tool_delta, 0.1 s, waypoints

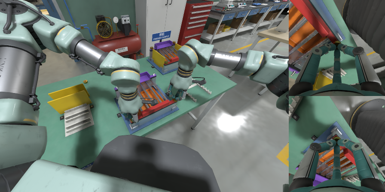R 167 421 368, 0 100 1, -66 1 -75, 6, tips 0 -11 147, 10 5 146, -9 5 146. L -52 421 248, 0 100 1, 41 1 -91, 6, tips 0 11 146, 9 -6 147, -10 -5 146. Base. Camera 1335, 0 75 66, 100 0 0

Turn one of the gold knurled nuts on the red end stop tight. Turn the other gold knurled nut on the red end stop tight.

R501500508500500605505t500497501i499503501m497502502 L500500507499500606502t500501501i503502501m500499501 B500500500
